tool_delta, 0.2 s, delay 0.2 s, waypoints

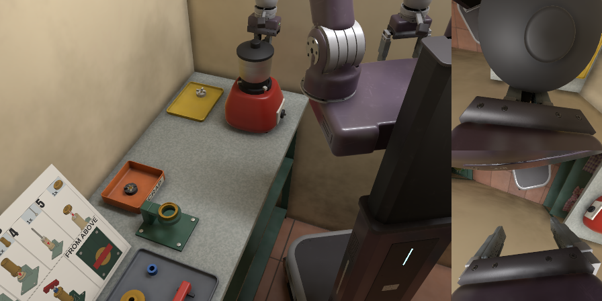R 476 619 982, 0 100 0, -99 0 -12, 94. L 94 684 1130, -6 99 -14, -92 0 39, 22. Base. Camera 899, -2 71 71, 100 4 0

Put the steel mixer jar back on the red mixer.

R500501500500500500500 L499500509500501499478 B500500500
